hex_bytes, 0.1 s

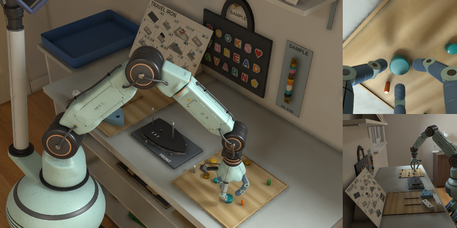R 199 1218 1109, 0 100 0, 48 0 88, 44, tips 0 -30 146, 26 15 147, -26 15 146. Base. Camera 1261, 0 62 78, 100 0 0

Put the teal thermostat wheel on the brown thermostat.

802805845800800800B06800800800800800800800800800800800800
